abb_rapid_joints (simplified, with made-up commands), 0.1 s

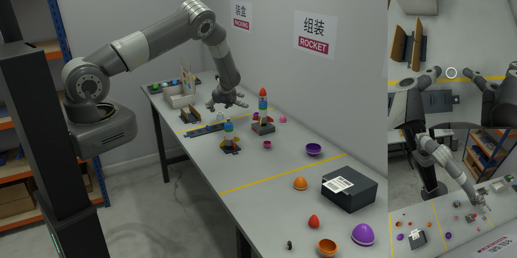R joints 12 68 28 82 26 24 -18, 749 225 71, 27 57 -77, 92 -39 3, 50, tips 0 -38 176, 30 124 157, 0 35 178, -30 124 157. Torso joints 870. Camera -237 -929 742, 51 73 -46, 78 -61 -10
MoveAbsJ [12.4,68.4,27.7,81.7,26.4,23.8,-17.9], v10, fine, tool0;
g_MoveTo 49.5;
Set_thumb [0.0,-37.7,175.6];
Set_index [30.3,124.4,157.4];
Set_middle [0.0,35.2,178.1];
Set_ring [-30.3,124.4,157.3];
Set_torso [869.9];

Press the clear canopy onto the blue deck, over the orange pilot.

MoveAbsJ [12.4,70.6,28.1,80.6,26.5,22.8,-18.5], v100, fine, tool0;
g_MoveTo 49.3;
Set_thumb [0.0,-37.0,175.6];
Set_index [30.3,123.6,158.2];
Set_middle [0.0,34.4,178.0];
Set_ring [-30.3,124.6,157.1];
